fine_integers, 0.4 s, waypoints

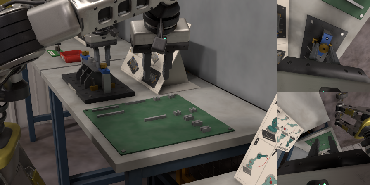R 399 -279 1128, -4 40 -92, -100 -8 1, 30. L 282 518 948, 1 0 -100, -90 -43 -1, 31. Base. Camera 294 -1198 1395, 7 95 -32, 100 -8 -4
39874,-27860,112829,-20792,19246,4453,2994,28188,51785,94792,-26501,16773,-64,3130,0,0,0

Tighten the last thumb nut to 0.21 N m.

39859,-27862,112917,-20618,19220,4509,2994,28134,51734,94800,-18153,25608,-61,0,-26,1,5
